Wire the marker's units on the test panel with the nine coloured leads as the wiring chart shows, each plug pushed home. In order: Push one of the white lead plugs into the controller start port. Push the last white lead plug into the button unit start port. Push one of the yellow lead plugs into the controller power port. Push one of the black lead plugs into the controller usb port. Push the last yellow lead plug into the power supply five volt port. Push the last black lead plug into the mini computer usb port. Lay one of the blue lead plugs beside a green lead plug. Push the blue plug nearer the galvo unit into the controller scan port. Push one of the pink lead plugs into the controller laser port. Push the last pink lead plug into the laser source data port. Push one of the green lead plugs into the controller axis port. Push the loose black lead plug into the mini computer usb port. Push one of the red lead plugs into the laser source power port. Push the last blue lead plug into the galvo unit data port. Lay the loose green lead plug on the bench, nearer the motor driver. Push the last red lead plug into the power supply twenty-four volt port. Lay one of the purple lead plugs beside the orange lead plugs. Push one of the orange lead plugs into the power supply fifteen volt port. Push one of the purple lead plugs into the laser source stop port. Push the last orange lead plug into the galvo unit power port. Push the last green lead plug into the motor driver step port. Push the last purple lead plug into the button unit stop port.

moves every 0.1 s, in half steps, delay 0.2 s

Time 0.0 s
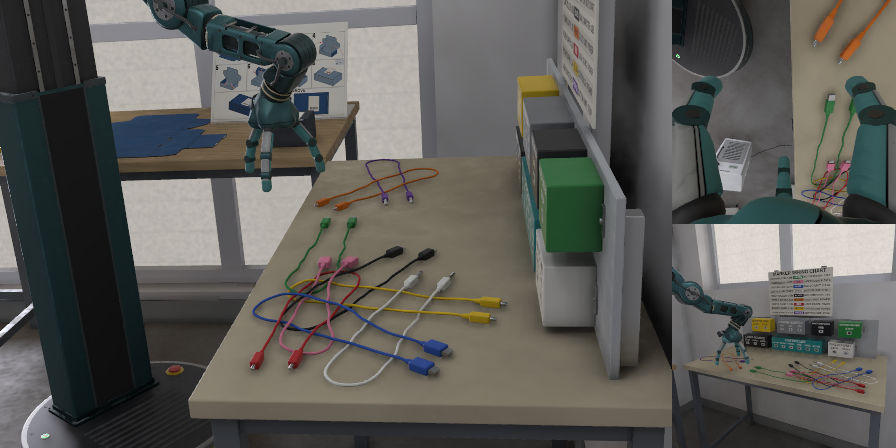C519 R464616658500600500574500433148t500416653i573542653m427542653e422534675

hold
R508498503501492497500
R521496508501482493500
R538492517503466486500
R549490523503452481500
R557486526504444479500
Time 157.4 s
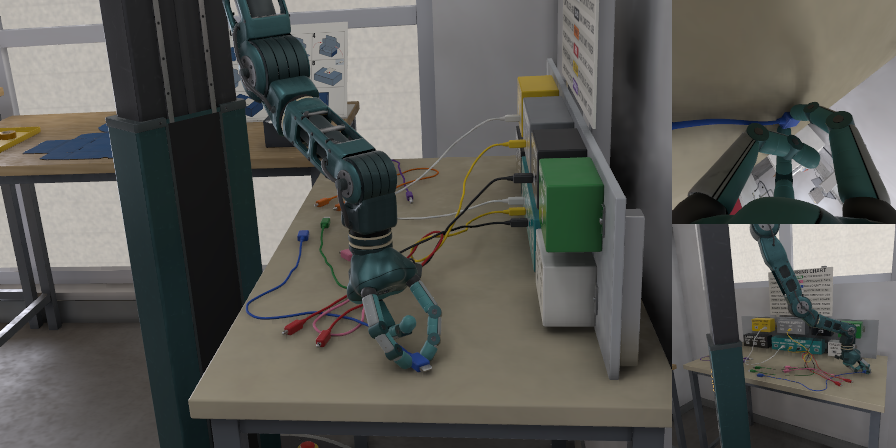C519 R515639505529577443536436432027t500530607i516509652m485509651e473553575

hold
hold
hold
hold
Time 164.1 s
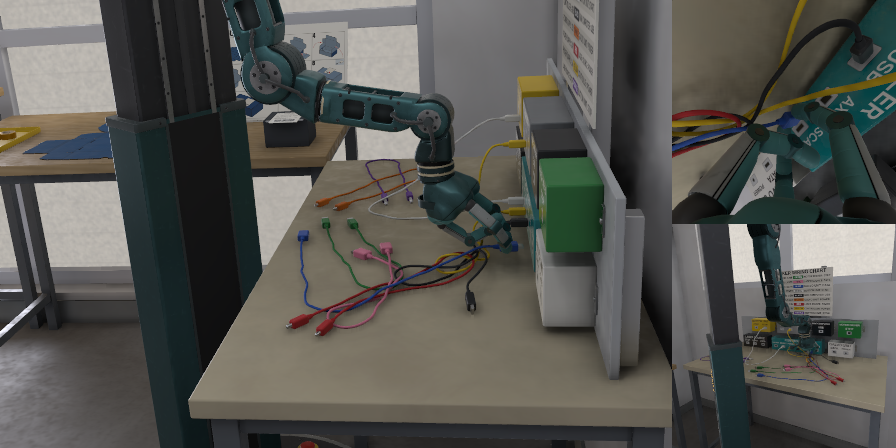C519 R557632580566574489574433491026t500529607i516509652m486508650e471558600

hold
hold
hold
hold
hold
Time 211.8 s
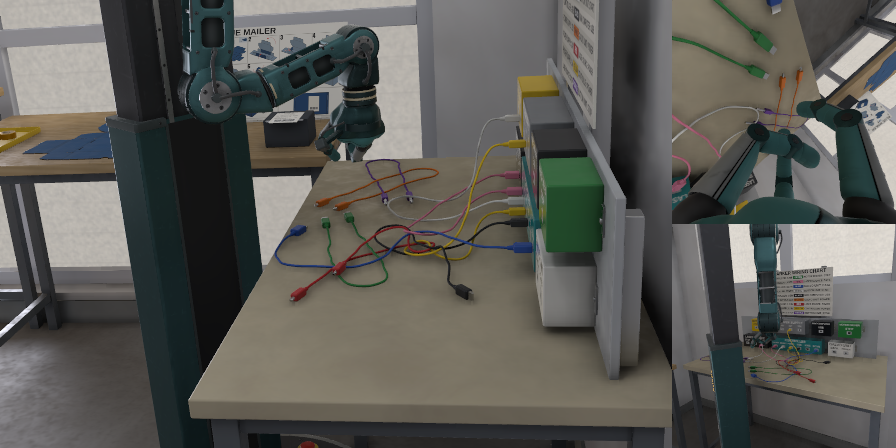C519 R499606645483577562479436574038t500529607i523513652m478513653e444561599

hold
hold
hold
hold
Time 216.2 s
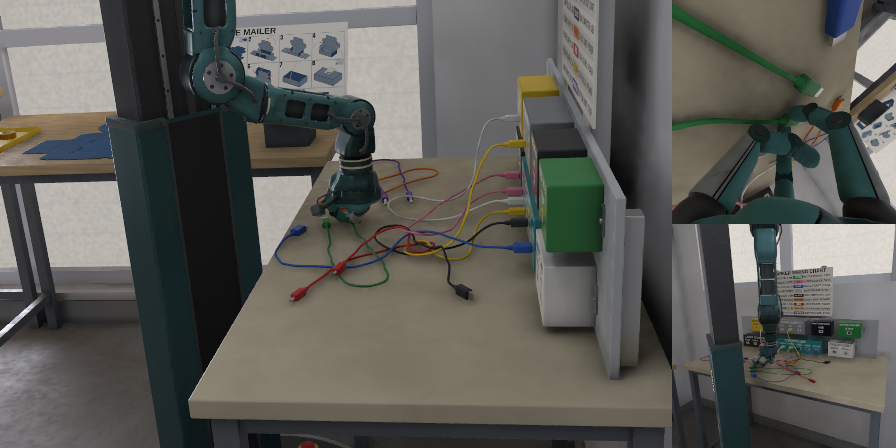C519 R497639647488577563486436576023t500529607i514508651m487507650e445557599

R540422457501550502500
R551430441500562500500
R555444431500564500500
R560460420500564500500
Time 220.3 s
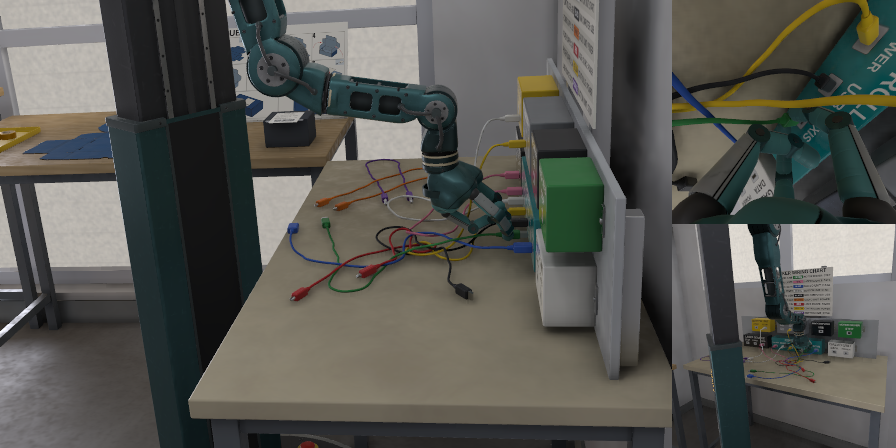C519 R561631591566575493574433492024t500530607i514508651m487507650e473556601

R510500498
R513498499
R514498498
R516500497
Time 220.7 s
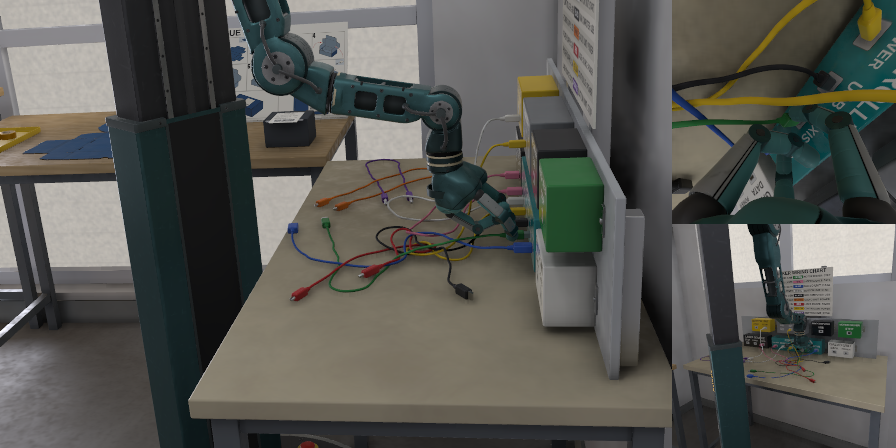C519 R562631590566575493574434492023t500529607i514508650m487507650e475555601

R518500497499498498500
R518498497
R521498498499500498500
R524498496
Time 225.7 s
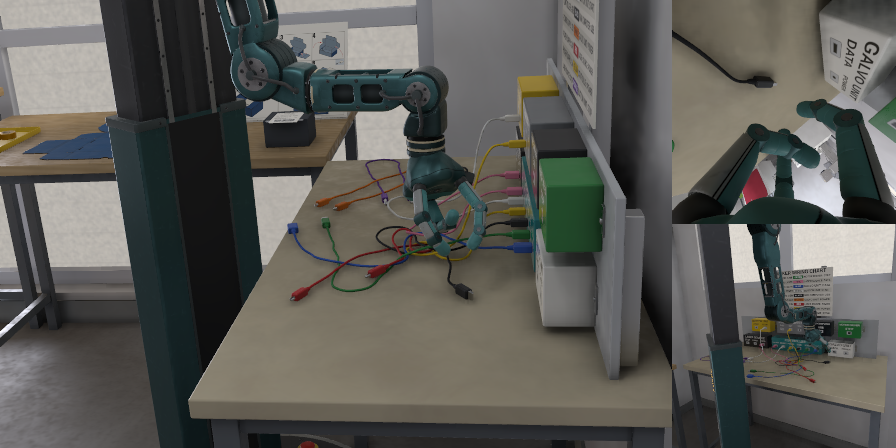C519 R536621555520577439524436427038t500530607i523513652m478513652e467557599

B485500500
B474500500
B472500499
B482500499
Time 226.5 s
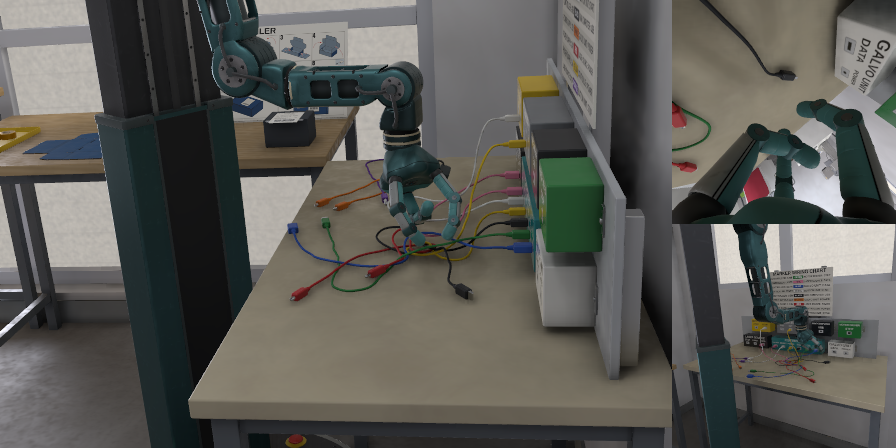C519 R527620564521576438524435428038t500530607i523513652m478513652e460557607

hold
hold
hold
hold
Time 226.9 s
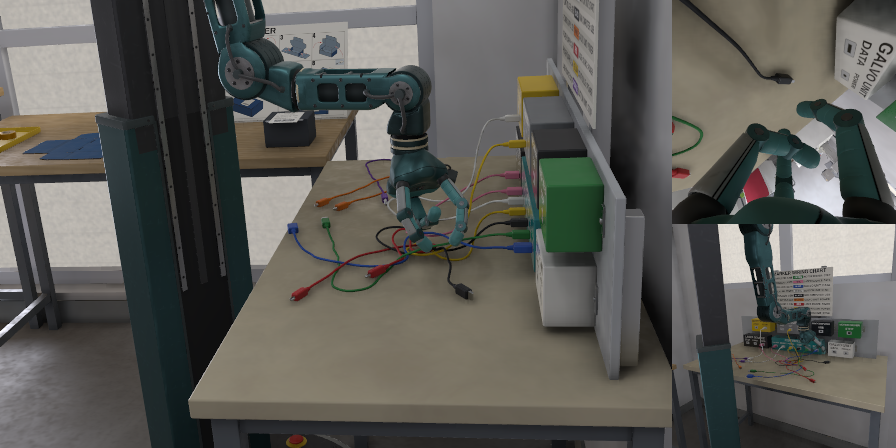C519 R529621562520577439524436427038t500529607i523513652m478513652e460557607

hold
R521502493500508500500
R538502492500516500500
R544500492500518500500
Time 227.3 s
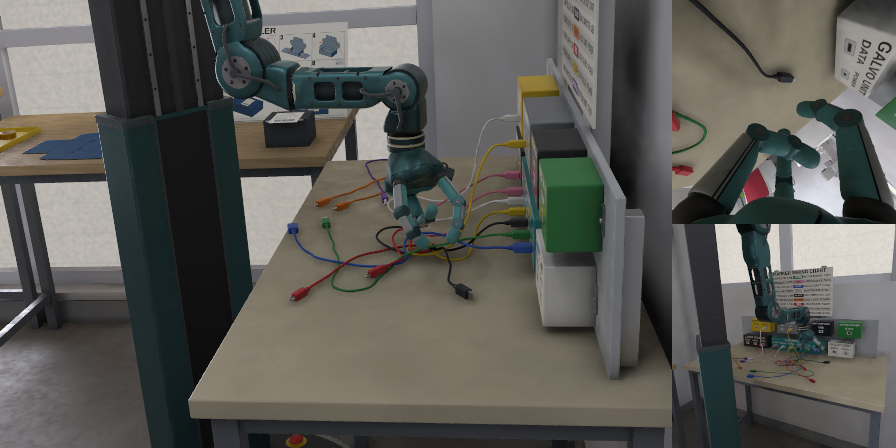C519 R529621562520577439524436427038t500530607i523513652m478513652e462556606

R543500493503518501500
R532502493502512499500
R519502494500506500500
R506500498500502500500
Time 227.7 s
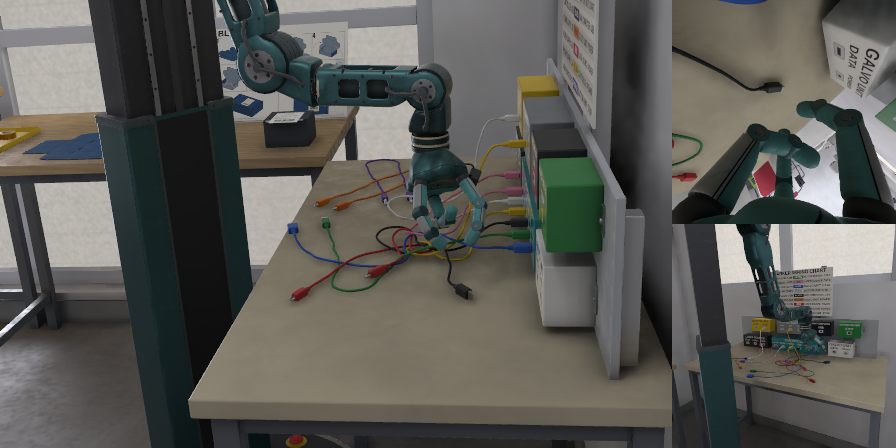C519 R538621560512577437514436424038t500530607i523513652m478513652e473554603

R500498500
hold
hold
hold
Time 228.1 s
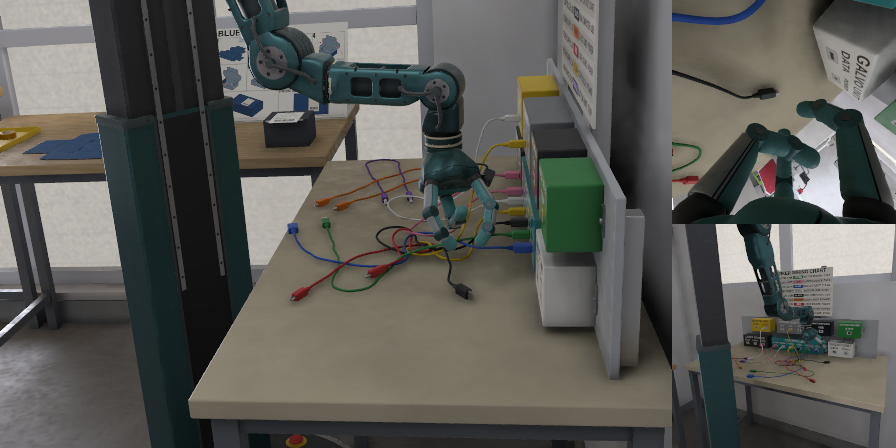C519 R539621560511577437513436424038t500530607i523513652m478513652e474553603

hold
R497512497500492500500
R491526493500482500500
R485540489500470500500
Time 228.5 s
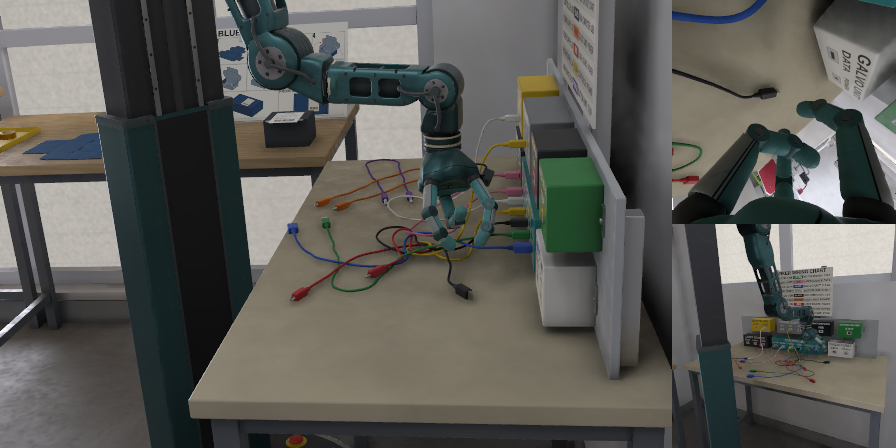C519 R540622560511577437513436424038t500530607i523513652m478513652e474553603

R483550486500464500500
R482558484500464500500
R486558487499468498500
R492546492499480498500
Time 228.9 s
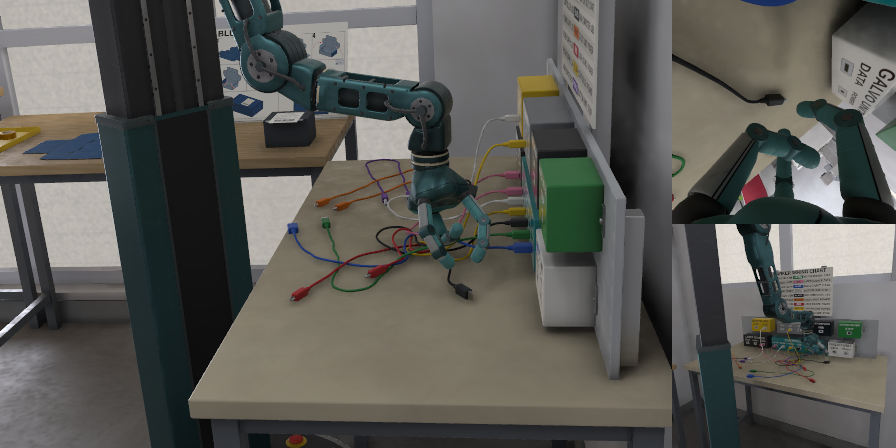C519 R537631557524577441530436429038t500530607i523513652m478513652e470554602

R497532497500492500500
R499510498
R495496498
R492490497
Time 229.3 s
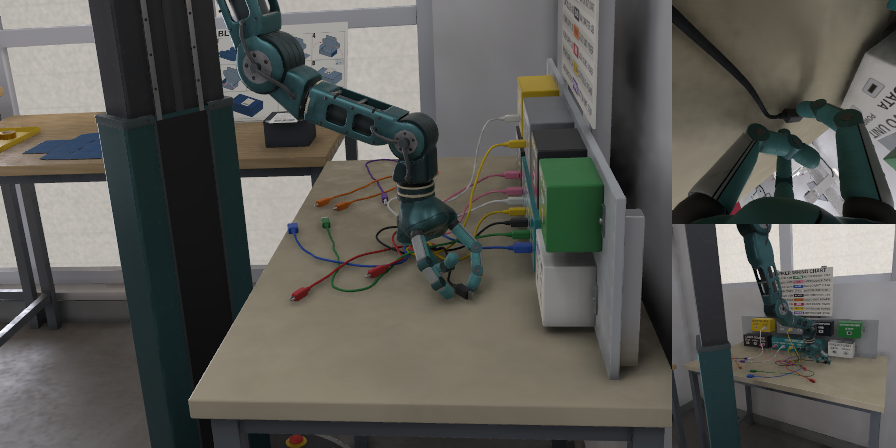C519 R536639556532577444538436433038t500530607i523513652m478513652e470554601

R490490496
R489492494
R489494494
R489494494
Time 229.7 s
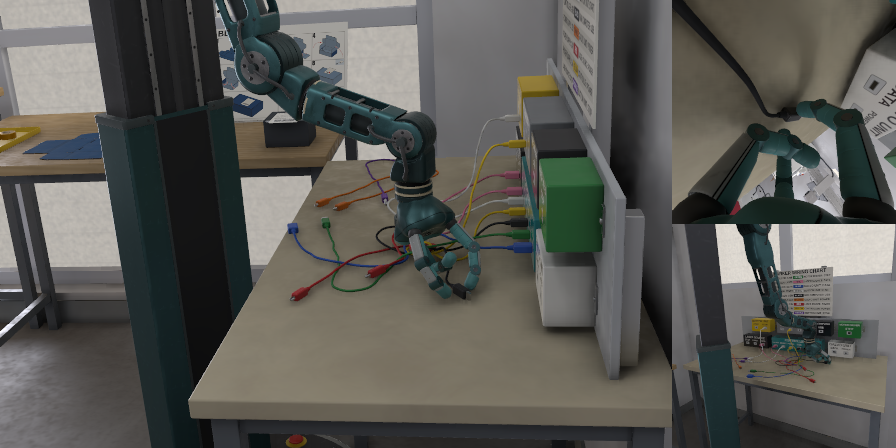C519 R534638555532577444538436433038t500529607i523513652m478513652e468555601

R489494494
R488496492
R488498492
R486502493
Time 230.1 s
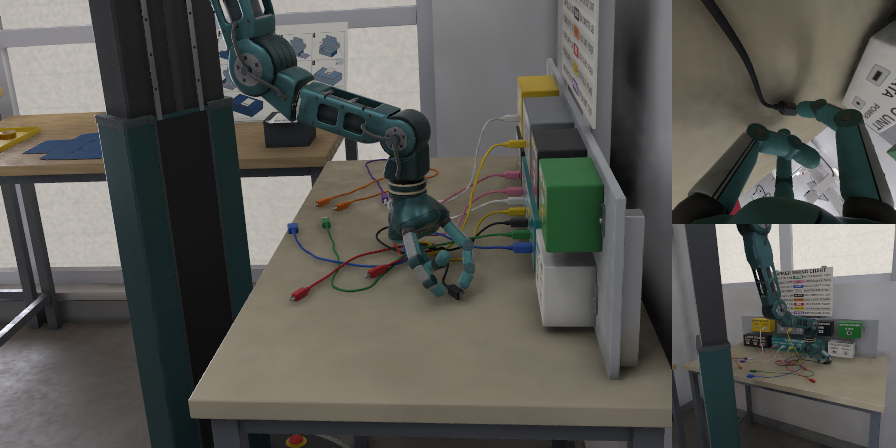C519 R532636554532577444538436433038t500530607i523513652m478513652e466555602

R489502494
Ri499499501
R497498499i497498501
R500486500i496498501
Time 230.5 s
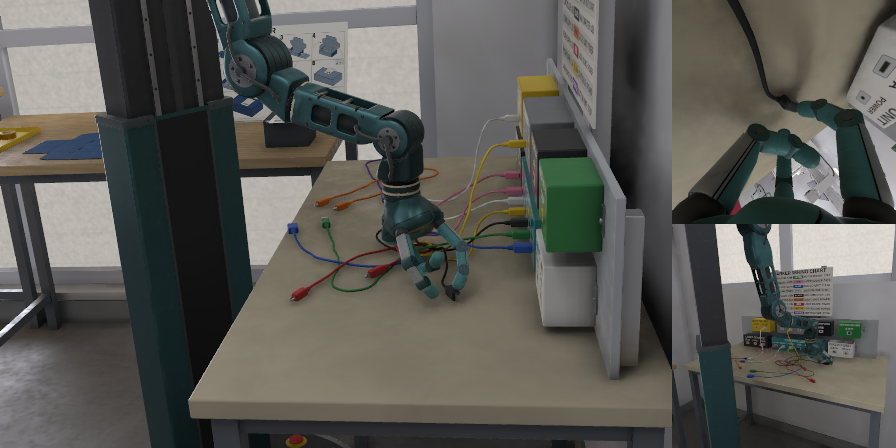C519 R529636552532577444538436433038t500530607i523513652m478513652e464556602

R502470504i495497500
R507450512i499499499
R512440519i501501499
R513446521
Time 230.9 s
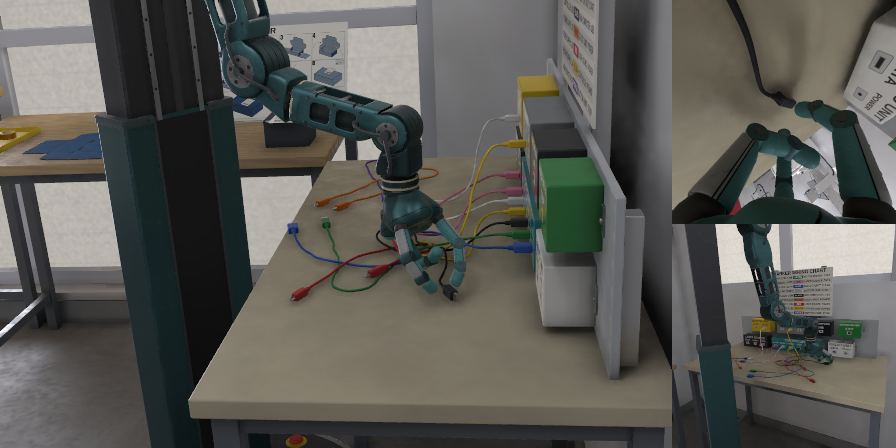C519 R529632553532577444538436433035t500530607i519511653m478513652e462556604

R512462517i502501500
R507478512
R504488505
hold
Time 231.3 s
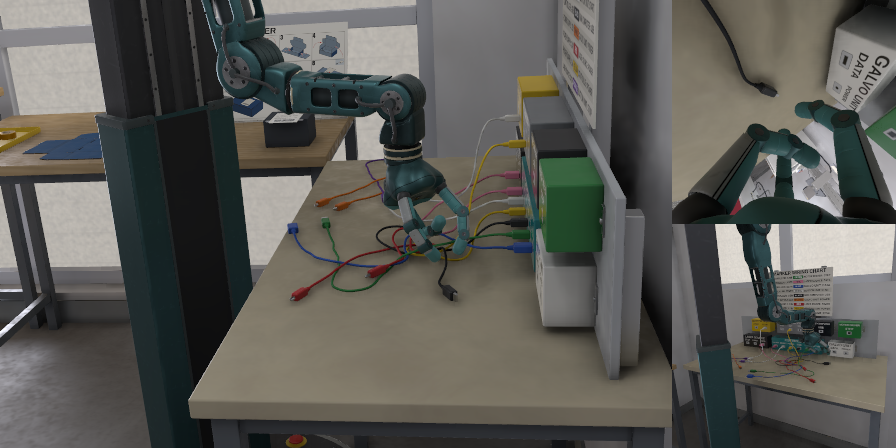C519 R532623557532577444538436433036t500530607i521512652m478513652e461556605

hold
hold
hold
hold
R497512499500506500500
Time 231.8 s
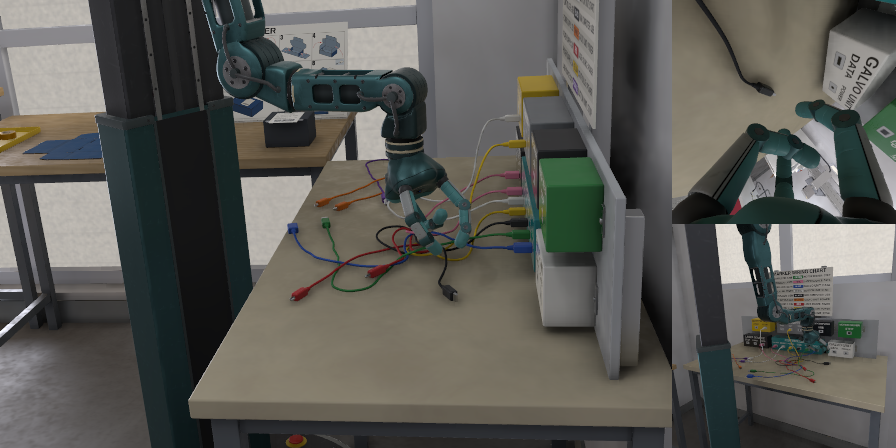C519 R532621557532577444538436433037t500529607i521512653m478513652e461556605

R490526496500512500500
R484544494500520500500
R482554493500522500500
R487548495500516500500
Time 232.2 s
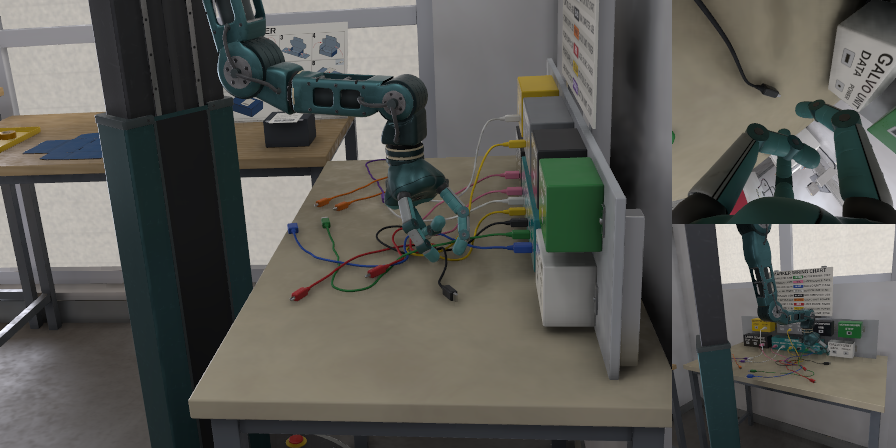C519 R530626556527577442532436430037t500530607i521512653m478513652e462556605

R492536497500510500500
R497524499
R498514501
hold
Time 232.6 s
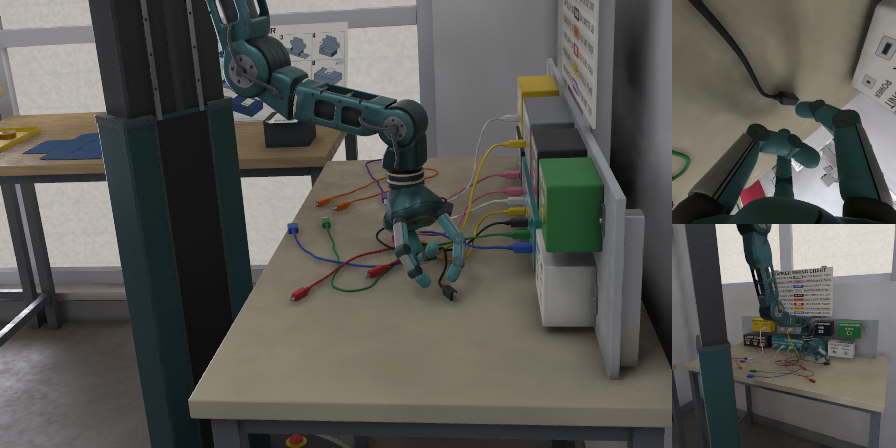C519 R528634555521577439526436428037t500530607i521512653m478513652e464556604

hold
hold
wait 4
R499502498
R499506498
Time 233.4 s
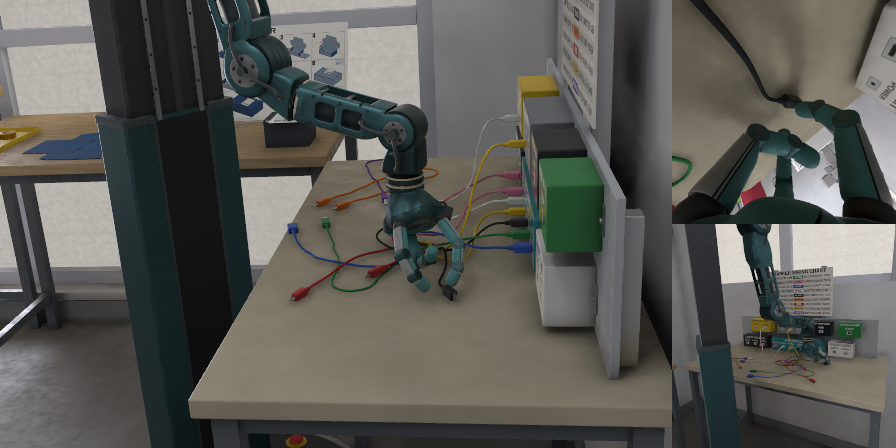C519 R528635555522577440526436428037t500530607i521512653m478513652e464556604

hold
R500504500i501501500
R500506500i502501501
Ri502501501
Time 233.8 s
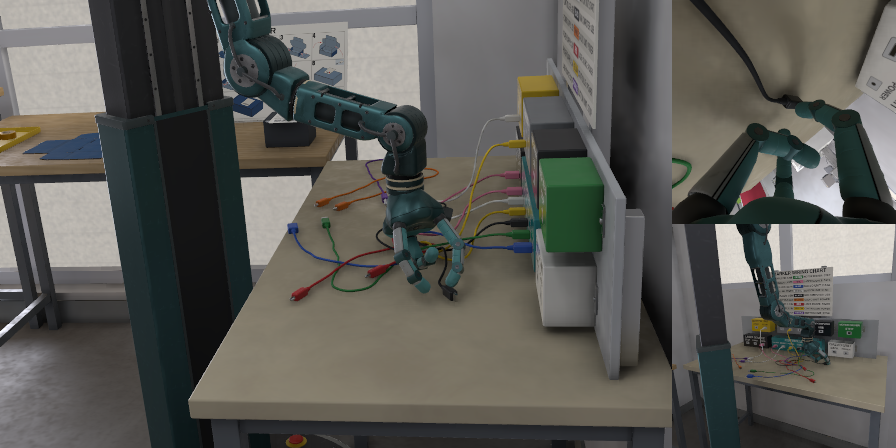C519 R528636555522576439526436428037t500529607i521512652m478513652e464556603

R500500500500500500500i503502502
hold
hold
Ri499500500
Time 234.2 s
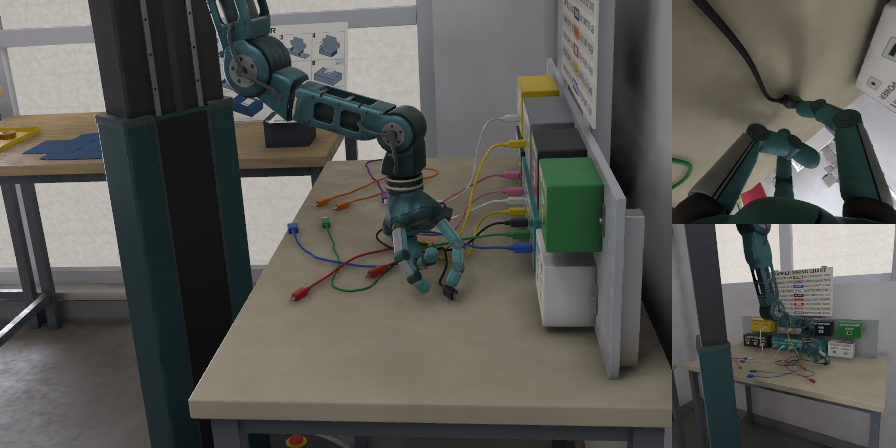C519 R528636555522576439525435428038t500530607i524514653m478513652e464556604

Ri497498499
Ri495497498
Ri494496497
Ri494497496
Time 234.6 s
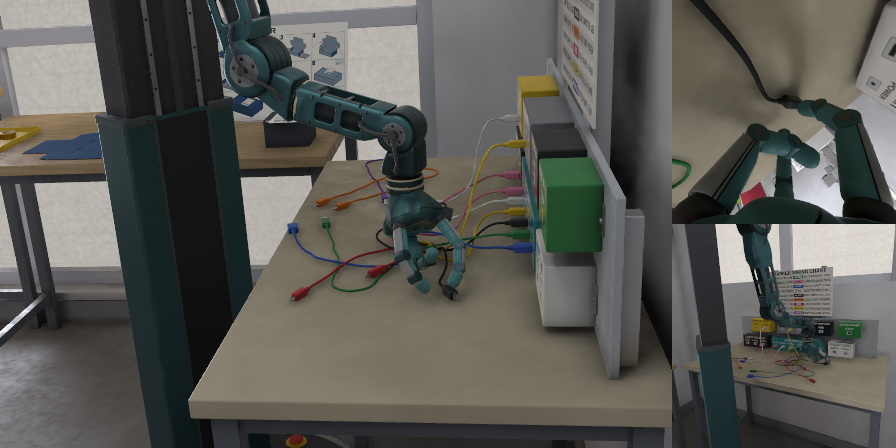C519 R528636555522576439526435428037t500529607i522513653m478513652e464556603

R498500501501498502500
R496498500i500500499
R494496501i504502502
R495498498
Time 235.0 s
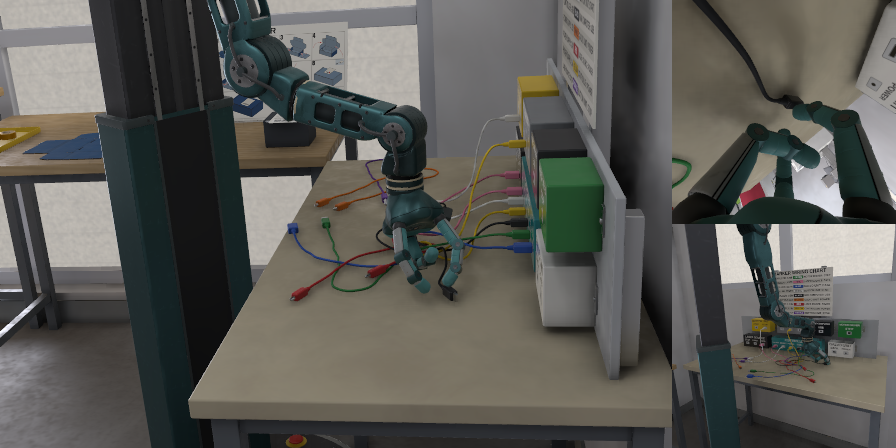C519 R528636555522577440527436428034t500530607i518510649m478513652e464556604

R496502500
R497506499i501501502
R500506500i501501501
hold
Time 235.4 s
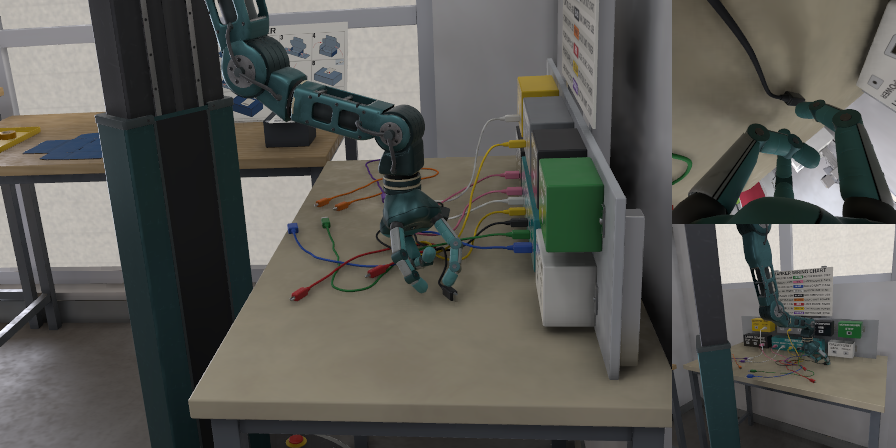C519 R527636555522577440527436428037t500530607i521512652m478513652e463556604

R503504501i501501501
R505504502i502501502
R510504502i503502502
R510504504
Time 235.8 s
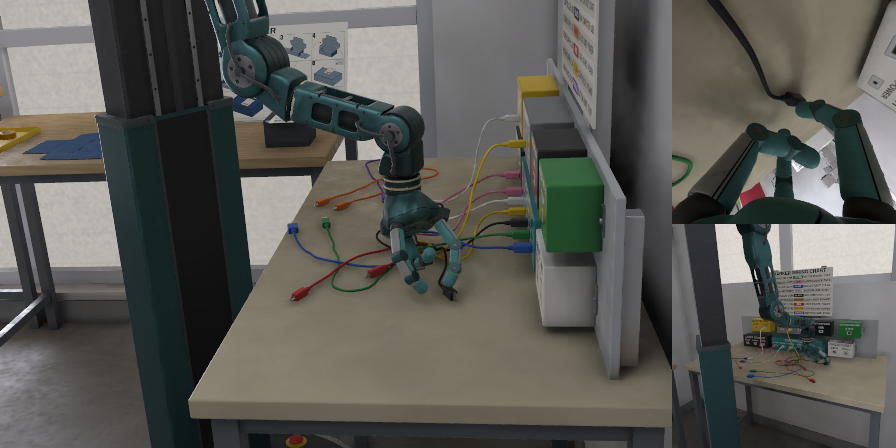C519 R527636555522576440526436428036t500530607i521512652m478513652e464556604

R510504504501500502500i504503503
R510504502i504502502
R512504502i501500500
R510502502i496498498
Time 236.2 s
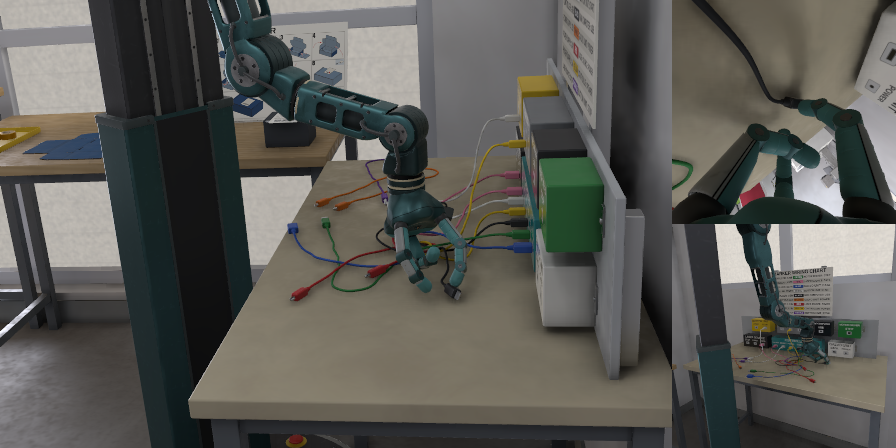C519 R529636556522577440527436428040t500530607i526515655m478513652e465555603

R508500503
R508500503
R510500504
R510498504
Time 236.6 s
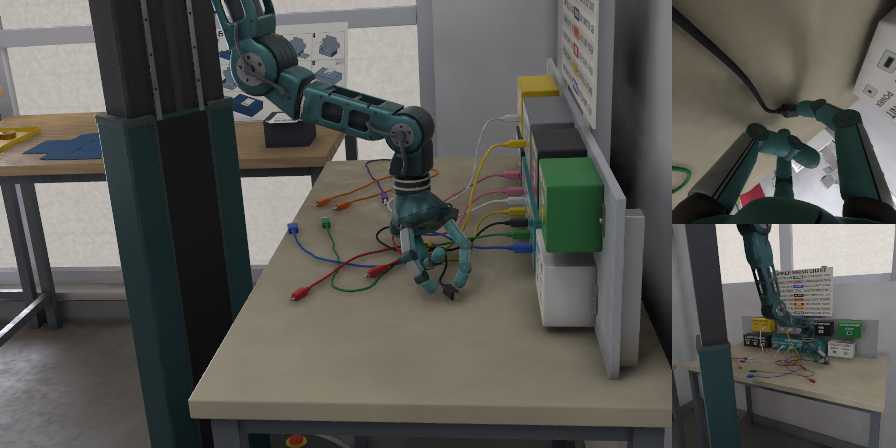C519 R531636557522577440527436428037t500529607i522513653m478513652e467555603

R508496503
R507494501
R505488502
R502482504
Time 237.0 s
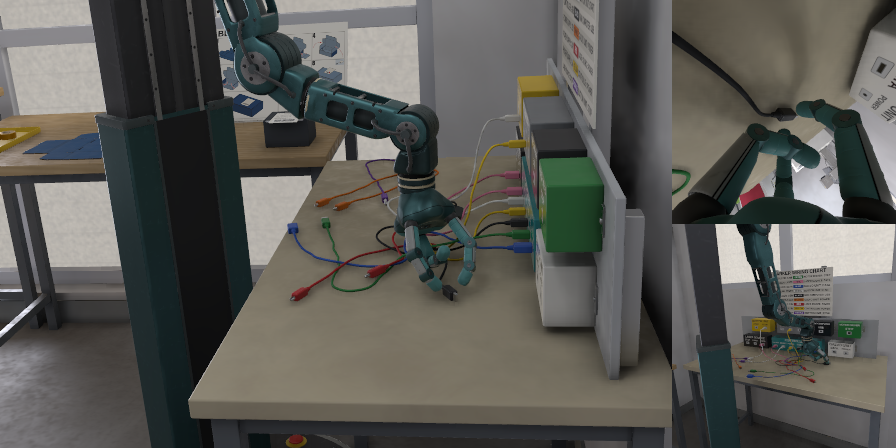C519 R533636557522577440527436428037t500530607i522513653m478513652e469555603

R503476507
R505472511
R507474512
R507482512
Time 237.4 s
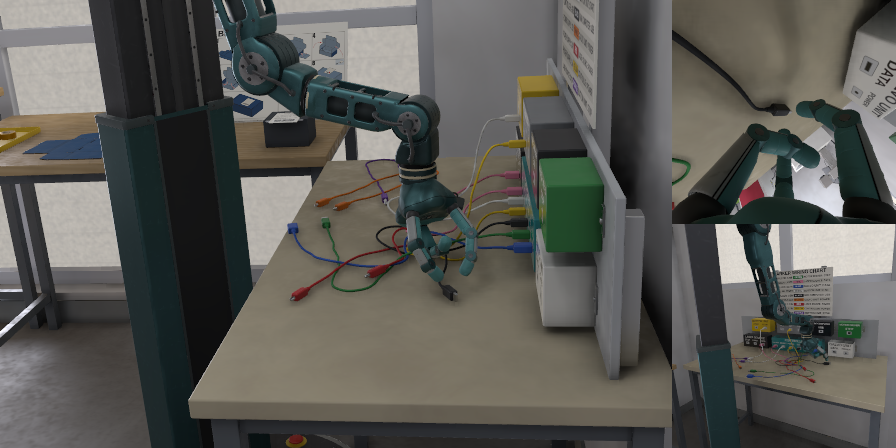C519 R534631559522577440527436428037t500529607i522513653m478513652e467555604

R506490508
R502494506
hold
hold
